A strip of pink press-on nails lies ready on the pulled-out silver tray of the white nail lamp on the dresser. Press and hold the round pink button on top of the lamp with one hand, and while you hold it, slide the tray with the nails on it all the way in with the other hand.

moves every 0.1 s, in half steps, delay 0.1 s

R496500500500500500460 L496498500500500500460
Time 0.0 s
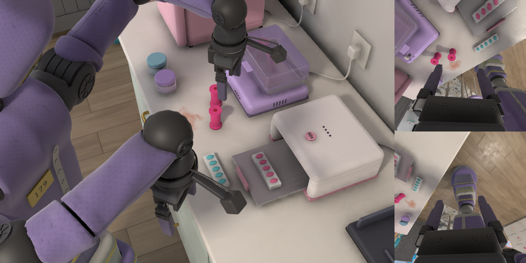C550 R487663343500600500458500409068e444624307 L511675425500600500459500409068e464631457

R501506510504502497460 L505498496499500497460
R509518525509506491460 L522496489498500495460
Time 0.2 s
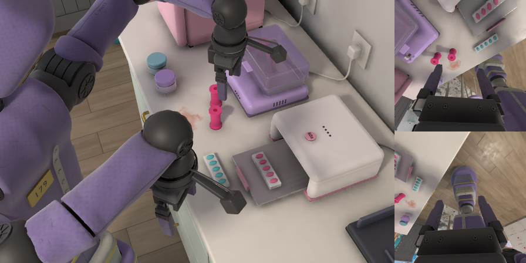C550 R488663343500600500458500409068e444624308 L511675425501600500459500409068e464631457

R520532543517508486460 L541494479496498491460
R528544557523512483460 L555494471494498485460
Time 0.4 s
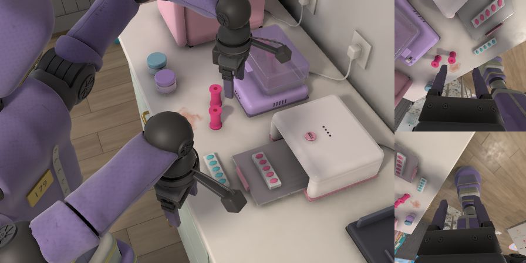C550 R489665346503600503456504410051e445625308 L514674424502600499458500409049e465629455

R532550566527514481463 L563496469493498484465
R531552568528514479500 L565496470493498484500
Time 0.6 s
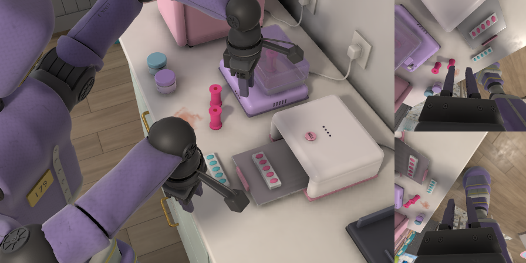C550 R493671354511599513452517414015e447628308 L522674420508600497459500409013e468626451

R530554565528514479500 L566498468494498483500
R529554564528514479500 L566500468494498483500
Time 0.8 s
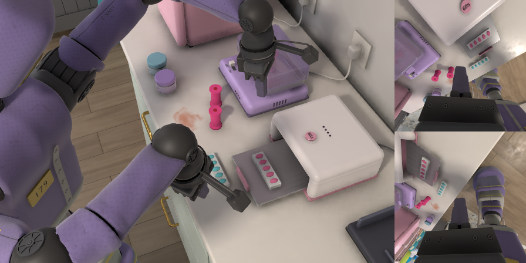C550 R497677361519596522449529419000e449632309 L530674417513599494460500408000e472624447

R530556562528514479500 L564504467494498483500
R529560559527514476500 L563510469494498483500
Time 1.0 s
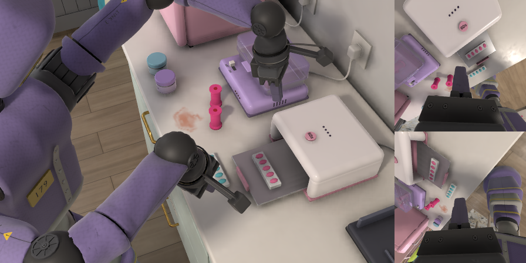C550 R501683368527591530447540425000e451636311 L537674413519598492461500408000e476623442

R527562554527514476500 L562516470494498483500
R525564550528514479500 L559524471493496484500
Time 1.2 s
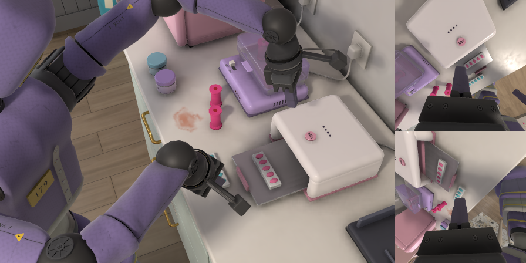C550 R505690375537585537447552432000e452642312 L545676410524597490462500408000e479624437

R520562543525514480500 L548534476493498484500
R513560530522512480500 L533540482494498485500
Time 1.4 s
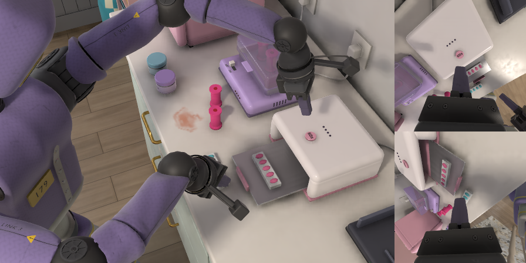C550 R508698380545579542448562441000e454648314 L551679407529595488463500407000e483627432

R505550519519508486500 L517534489495498488500
R500538509515506490500 L505526496496498491500
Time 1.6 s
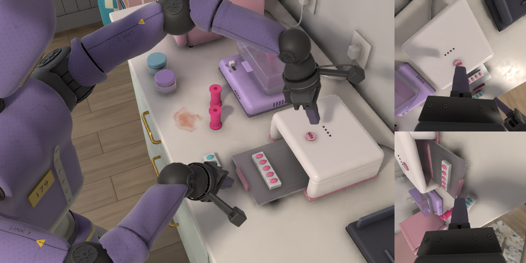C550 R509703383550574545450568446000e454654316 L554683405532594487463500407000e485630430

R496522503508504493500 L498516499
R496508500 L496506500499500497500
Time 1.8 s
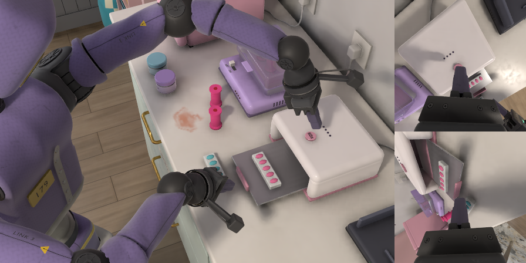C550 R510707384554569548451572451000e453660316 L556686405536592485463499407000e485631430

hold
hold
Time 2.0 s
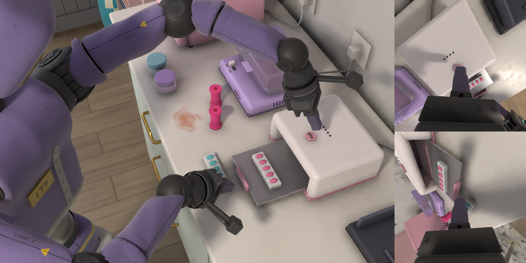C550 R510708384555568549452574453000e453662316 L556687405537592485463499407000e485632430

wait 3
R494496499 L490496497
hold
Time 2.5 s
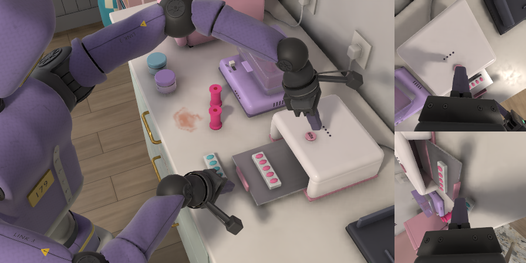C550 R510708384555568549452574453000e453662316 L556687405537592485463499407000e485632430

hold
L493498501
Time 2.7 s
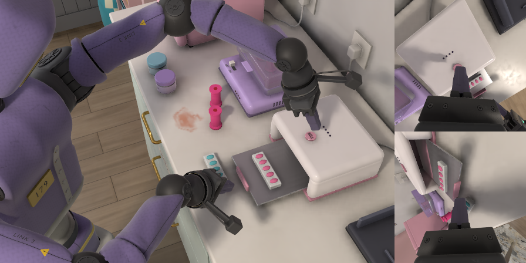C550 R509708384555568549452574453000e453662315 L555687405537592485464499407000e485632431

hold
hold
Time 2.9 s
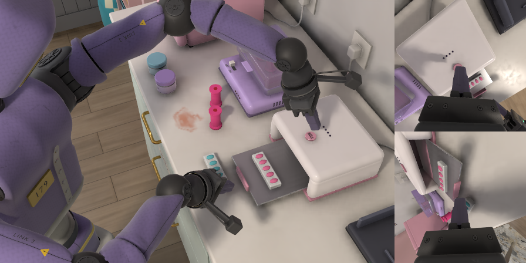C550 R509708384555568549452574453000e453662315 L555687405537592485463499407000e485632431

hold
L494496499
Re504498500 Le504510493
hold
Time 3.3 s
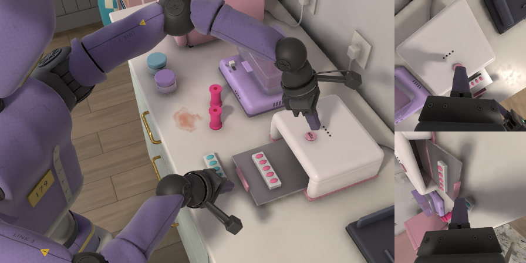C550 R509708384555568549452574453000e453662315 L555687405537592485463499407000e485631431

R497496498e505504498 Le504516493
Re505508498 L496496500e504518493
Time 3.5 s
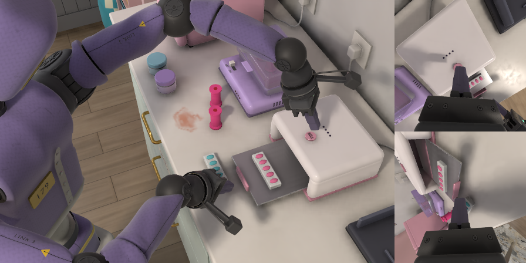C550 R509708384555568549452574453000e453662315 L555687405537592485463499407000e485632431

Re506510497 Le503520495
R496496500e506510497 Le503522495
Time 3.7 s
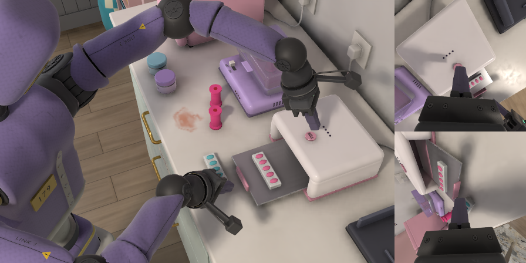C550 R509708384555568549452574453000e453663314 L555687405537592485463499407000e485634431

Re506512497 Le503524495
Re506514497 Le504526493
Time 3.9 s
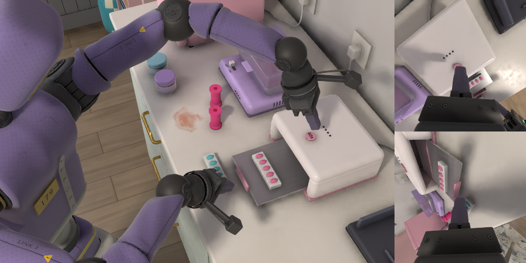C550 R509708384555568549452574453000e454664314 L555687405537592485463499407000e484635431

Re506516497 Le504528493
Re506516497 L495496497e505528491
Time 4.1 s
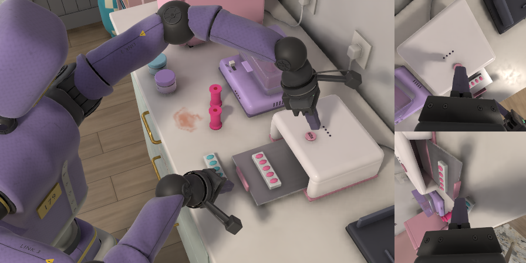C550 R509708384555568549452574453000e455665313 L555687405537592485463499407000e484638432

Re506516497 Le503528490
Re506518497 Le504530489
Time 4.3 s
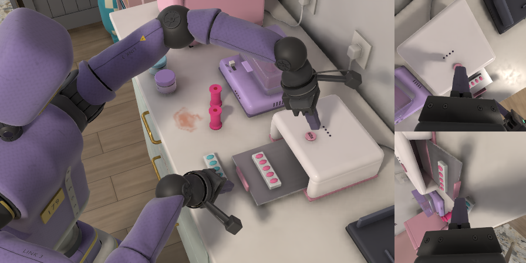C550 R509708384555568549452574453000e455667312 L555687405537592485464499407000e484640432

Re506518497 L496498500e506532490
Re505518498 Le506530490
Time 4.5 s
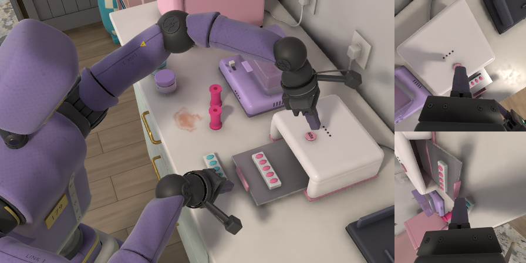C550 R509708384555568549452574453000e456669312 L555687405537592485463499407000e484643431

Re505518498 Le505528487
Re505518498 Le506530485
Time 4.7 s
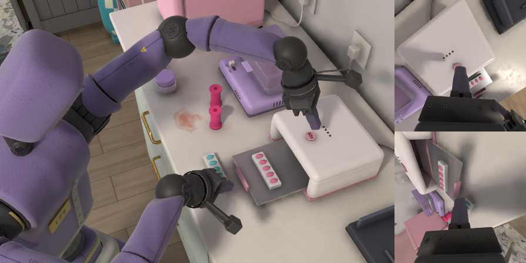C550 R509708384555568549452574453000e456670311 L555687405537592485464499407000e484646431

Re505520498 Le506532485
Re505522498 Le507532483
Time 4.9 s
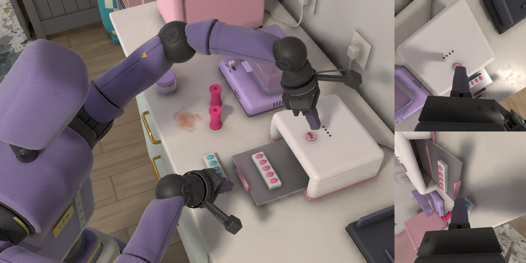C550 R509708384555568549452574453000e457672311 L555687405537592485463499407000e484649430

Re507522499 Le507532483
Re507522499 Le508532482
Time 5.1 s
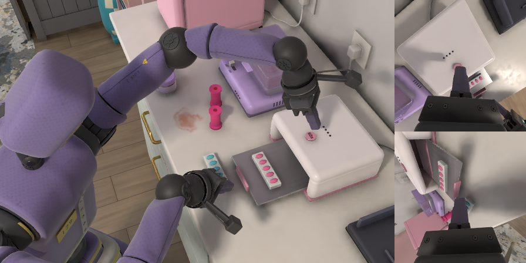C550 R509708384555568549452574453000e458674311 L555687405537592485463499407000e484652429

Re506522501 Le509532480
Re506522501 Le509532480
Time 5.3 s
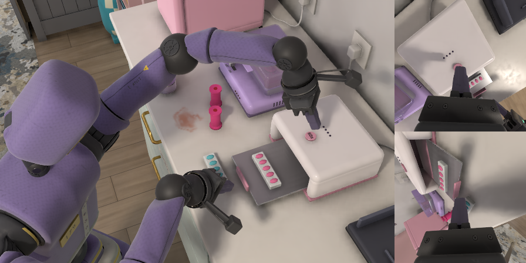C550 R509708384555568549452574453000e458676310 L555687405537592485463499407000e484655428

R496500500e506522501 Le510532478
Re506524501 Le511532476
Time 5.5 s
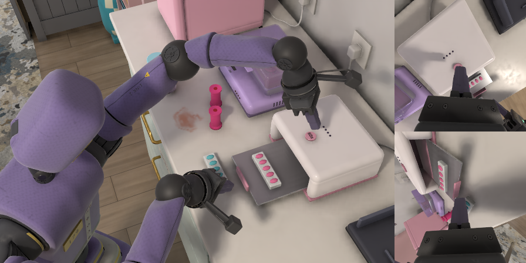C550 R509708384555568549452574453000e459678310 L555687405537592485464499407000e485658427

Re506524501 L496502500e512532475
Re505522503 Le512530475
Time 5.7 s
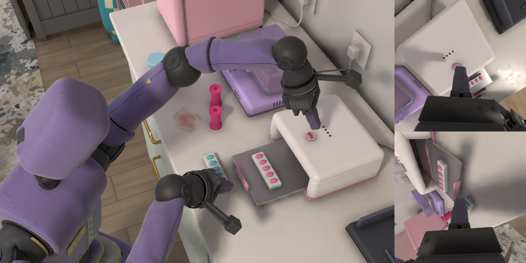C550 R509708384555568549452574453000e459680310 L555687405537592485463499407000e485661425

Re505518503 Le511526476
Re503516502 Le510520478
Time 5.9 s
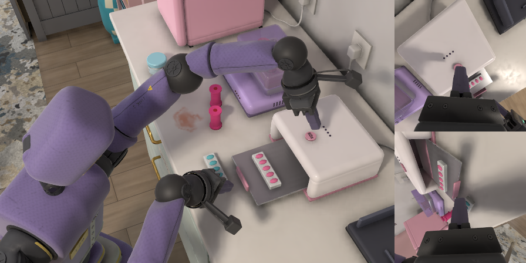C550 R509708384555568549452574452000e459682310 L555687405537592485463499407000e486664423

R498500499e503514502 Le510518483
Re503512502 L494502499
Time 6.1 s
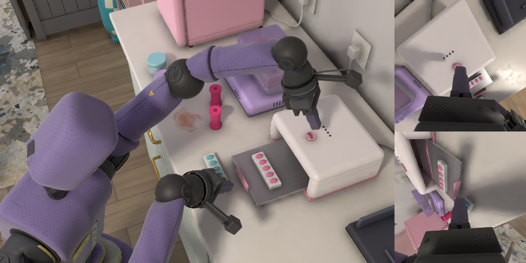C550 R509708384555568549452574453000e460683310 L555687405537592485463499407000e486665422

hold
hold
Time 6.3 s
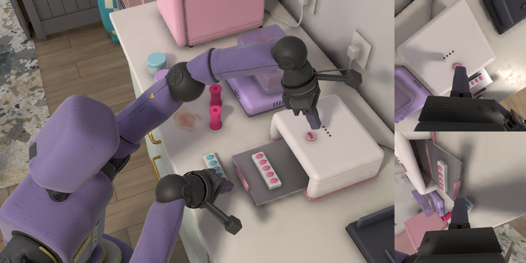C550 R509708384555568549452574453000e460684310 L555687405537592485464499407000e487666421

R496500500
hold
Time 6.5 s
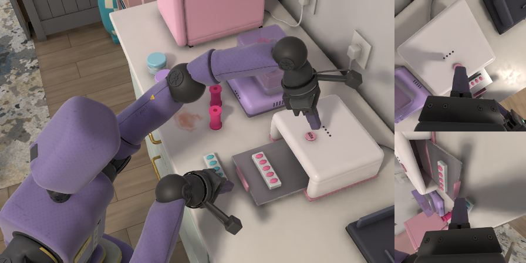C550 R509708384555568549452574453000e460684310 L555687405537592485463499407000e487667421

hold
hold
R500506500 L496512500
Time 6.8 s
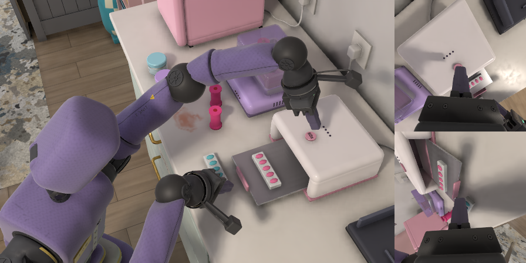C550 R509708384555568549452574453000e460684310 L555687405537592485464499407000e487667421

R503512502 L496526500501500498500
R507518504 L497534498
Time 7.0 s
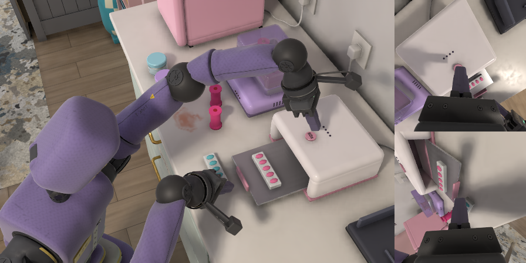C550 R510709384555568549452574453000e460684310 L555689405537592485464500407000e487667422

R509522505 L496534500
R511520504 L496528500
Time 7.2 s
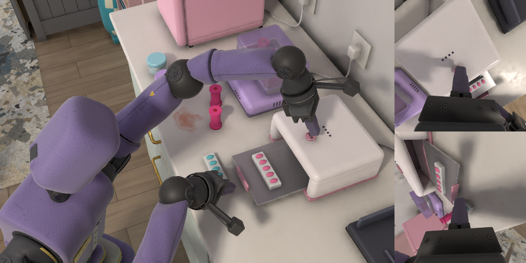C550 R511711385555568549452573452000e461686311 L555693405537592485464500407000e486668425

R510516506 L496520500
R509510505 L494514499
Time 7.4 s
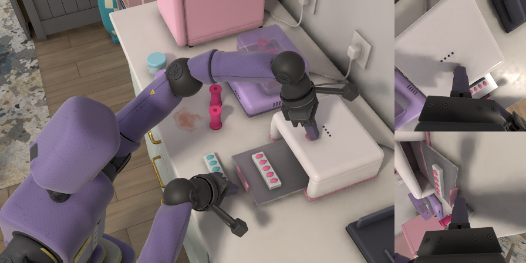C550 R512713385555568549452574453000e461687312 L556695405538591485464500407000e486669427

R508506502 L494516499
L496518500
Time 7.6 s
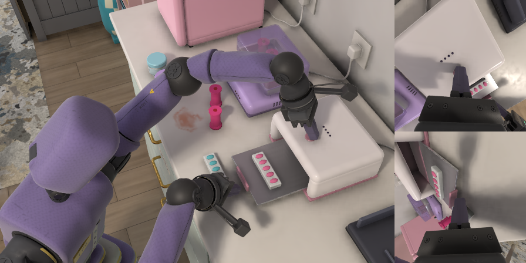C550 R514715386555568549452574453000e462688313 L556695405539591485464500407000e485669428

hold
hold
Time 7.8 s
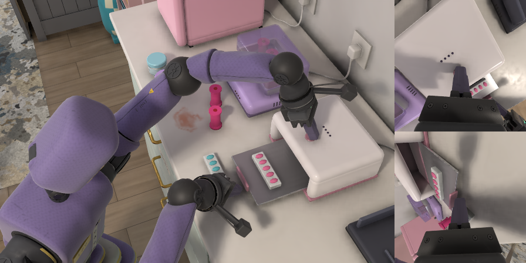C550 R514715386555568549452574453000e462688313 L556695405539591485464500407000e485669428

hold
hold
R510496503
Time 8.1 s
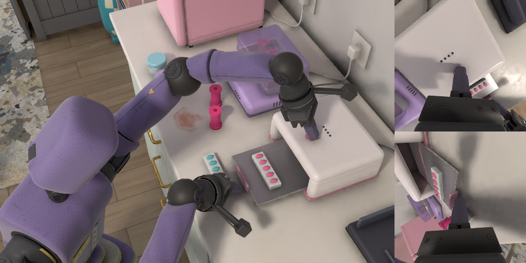C550 R514715386555568549452574453000e462688313 L556695405539591485464500407000e485669428

R520494509501500498500
R530494512
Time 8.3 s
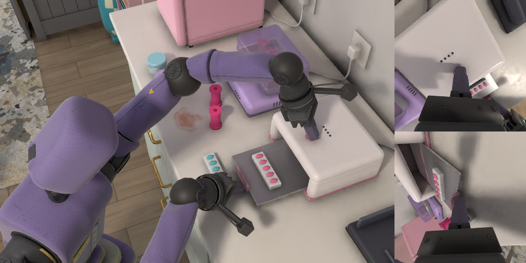C550 R516715387555568549452574453000e463689314 L556695405539591485464500407000e485669428

R538496514503502495500
R546496516507502492500
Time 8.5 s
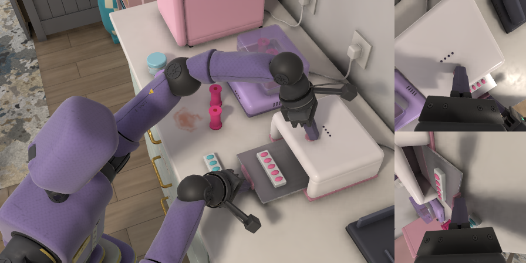C550 R520714388556567549452574453000e463689317 L556695405539591485464500407000e485669428

R553496520510502490500
R555496521512502486500
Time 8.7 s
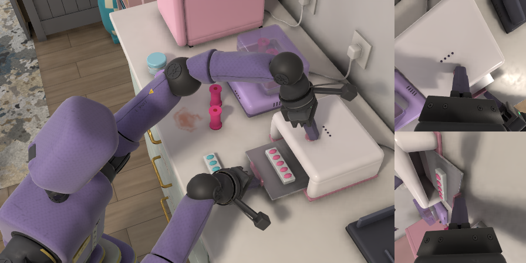C550 R525714390558564551454577455000e465690320 L556695405539591485464500407000e485669428

R556496519514504483500
R550494516515504481500
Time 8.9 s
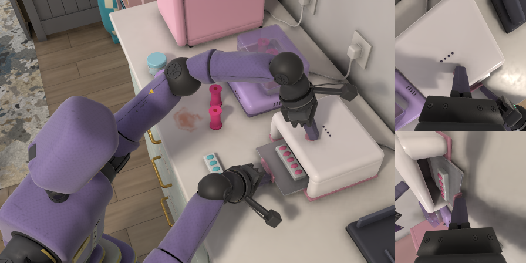C550 R532714393561558553458581459000e466693325 L556695405539591485464500407000e485669428

R540496515512504482500
R530498512509502489500
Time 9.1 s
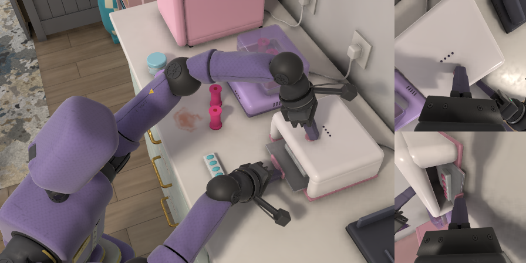C550 R537713395566551555463586464000e466695328 L556695405539591485464500407000e485669428

R523498508
R518498505
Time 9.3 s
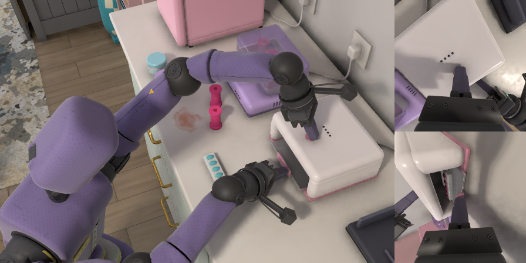C550 R541713396567548556465588467000e467697331 L556695405539591485464500407000e485669428

R511498504
R505498503
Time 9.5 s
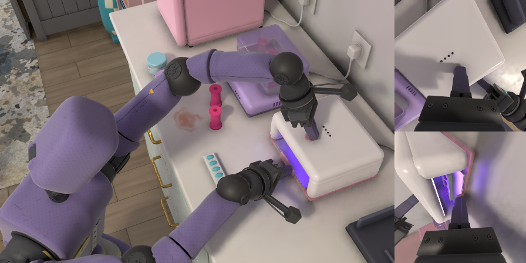C550 R542713396567548556465588467000e466697335 L556695405539591485464500407000e485669428

hold
hold
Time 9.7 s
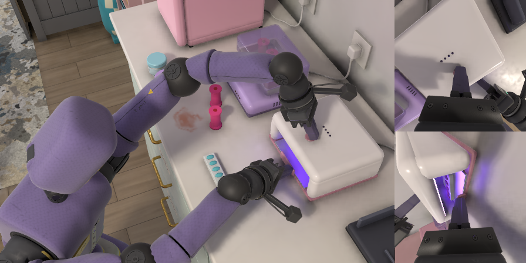C550 R543713396567548556465588467000e466697336 L556695405539591485464501407000e486669428

R483494493 L494498499
R460484485 L491478500
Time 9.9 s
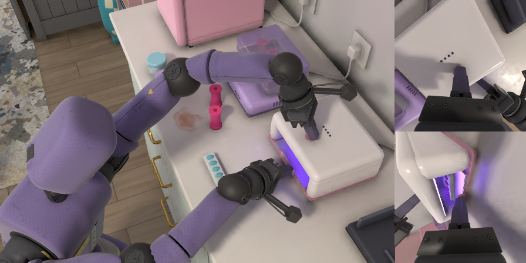C550 R542713396568548556465588467000e466697336 L556695405539591485464500407000e486669428

R433464477501500498500 L486448501
R417448472e485458423 L476428503
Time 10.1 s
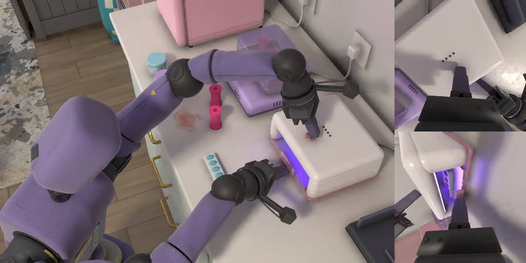C550 R538711395568548556465588467000e466695330 L556692405537592485464500407000e486668426

R425442474e483456445 L470432504e505494471
R443446480 L471446507e502486467
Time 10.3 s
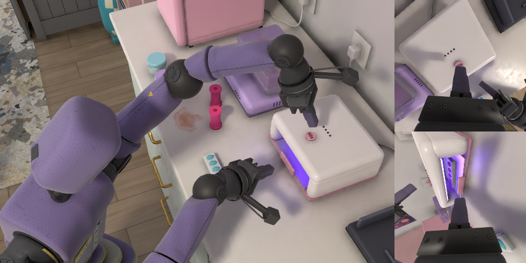C550 R529705392568547556466588467000e465690321 L553684406537592485463500407000e485666423

R461456488 L476464510e499484472
R473468492 L479472504
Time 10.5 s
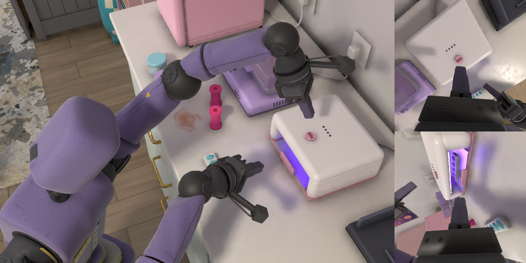C550 R524699390568547556466588467000e463686317 L551679407537592485464500407000e485664421

R484482496 L486488501
R492494498
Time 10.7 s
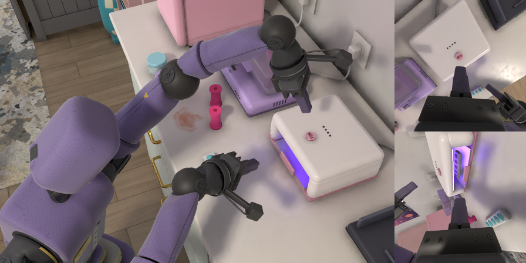C550 R522696389568547556466588467000e462684315 L549676407537592485463500407000e484663420

hold
hold
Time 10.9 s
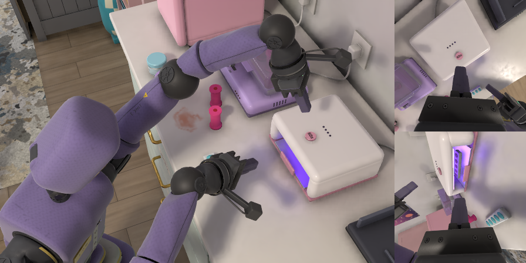C550 R522696389568547556466588467000e461683315 L549676407537592485463500407000e484663420

hold
hold
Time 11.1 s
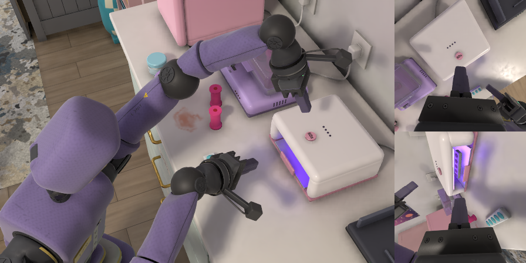C550 R522696389568547556466588467000e461683315 L549676407537592485464500407000e484663420

L494502499
hold
